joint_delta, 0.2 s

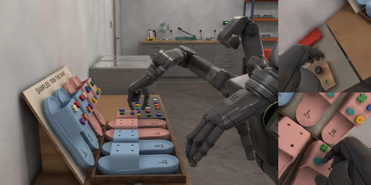R joints 141 54 -103 123 79 -77 71, 514 -190 99, 0 1 -100, 100 -1 0, 16, tips 15 25 124, 15 69 126, 6 44 75, -10 40 66, -22 39 60. L joints 135 96 -67 122 99 -102 27, 360 420 184, 0 0 -100, -100 0 0, 96, tips 15 12 123, 21 -106 124, 4 -106 125, -13 -107 122, -28 -104 102. Torso joints 105. Base. Camera 530 908 432, -2 -97 -24, -100 2 0

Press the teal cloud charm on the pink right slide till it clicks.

R516556509494521473453501t500500500i500499500m500499500r500500500l500500500 L500500500501500499500500 B500500500
